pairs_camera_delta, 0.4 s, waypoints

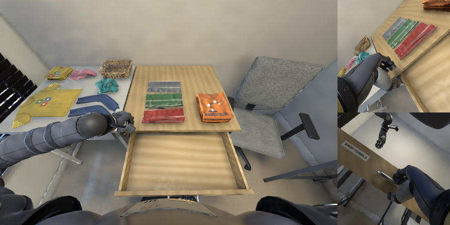R 66 432 556, -20 -41 89, -13 -89 -44, 40, tips 15 20 124, 21 74 125, 4 75 125, -13 76 122, -28 76 109. L -188 77 553, 0 61 79, -15 78 -61, 38, tips 15 -20 124, 21 -74 125, 4 -74 126, -12 -74 122, -27 -76 109. Base. Head 0 52. Camera 1406, 0 -62 -79

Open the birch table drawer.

R: position x=+11 y=+3 z=-10 rotation rx=-11.6 ry=-0.8 rz=-4.4 grip=-1 thumb thumb_x=+0 thumb_y=+1 thumb_z=+0 index index_x=+0 index_y=+0 index_z=+0 middle middle_x=+0 middle_y=-1 middle_z=+0 ring ring_x=+0 ring_y=+2 ring_z=+0 little little_x=+0 little_y=+1 little_z=+0 | L: position x=+2 y=-2 z=+1 rotation rx=+0.0 ry=+0.2 rz=+0.3 grip=+1 thumb thumb_x=+0 thumb_y=+0 thumb_z=+0 index index_x=+0 index_y=+0 index_z=+0 middle middle_x=+0 middle_y=+0 middle_z=+0 ring ring_x=+0 ring_y=+0 ring_z=+0 little little_x=+0 little_y=+0 little_z=+0 | base forward=+0 left=+0 turn_left=+0.0 | head pan=-0.1 tilt=+0.0
